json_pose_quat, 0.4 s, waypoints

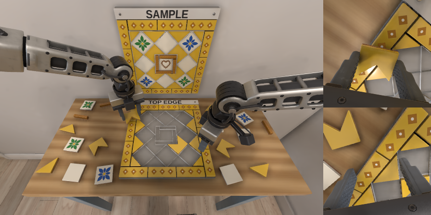R 349 -167 61, 0 1 -100, -74 68 0, 68. L 468 111 61, 0 0 -100, 37 -93 0, 54. Base. Head -1 49. Camera 118 -2 503, 66 -1 -75, -2 -100 0
{"right": {"position": [0.349, -0.167, 0.061], "rotation": [0.002, -0.402, 0.916, 0.003], "gripper": 0.068}, "left": {"position": [0.468, 0.111, 0.061], "rotation": [0.002, -0.982, -0.189, 0.000], "gripper": 0.054}, "base": [0.000, 0.000, 0.000], "head": [-0.022, 0.854]}

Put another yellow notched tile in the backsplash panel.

{"right": {"position": [0.346, -0.236, 0.051], "rotation": [0.001, -0.424, 0.906, -0.001]}, "left": {"position": [0.448, 0.027, 0.050], "rotation": [0.000, -0.932, -0.361, 0.000], "gripper": 0.044}, "head": [-0.022, 0.852]}
